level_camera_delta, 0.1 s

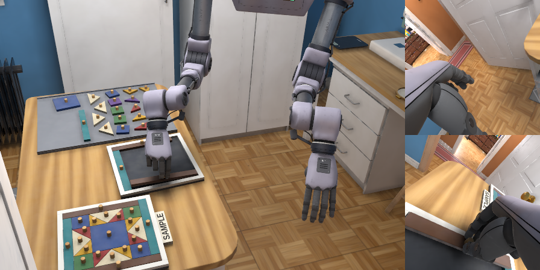R -107 850 1042, -3 100 -4, 17 -3 -99, 4, tips 15 38 125, 21 58 126, 5 55 126, -12 41 60, -27 38 54. L 299 790 851, 0 100 0, 21 0 98, 96, tips 15 12 123, 26 -105 124, 5 -106 125, -16 -106 122, -40 -102 103. Base. Camera 894, 1 56 83, 100 -1 0

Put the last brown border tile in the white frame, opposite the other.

R501504501500500500496t501507498i500495498m500499499r500500500l500500500 L500500500 B500500500
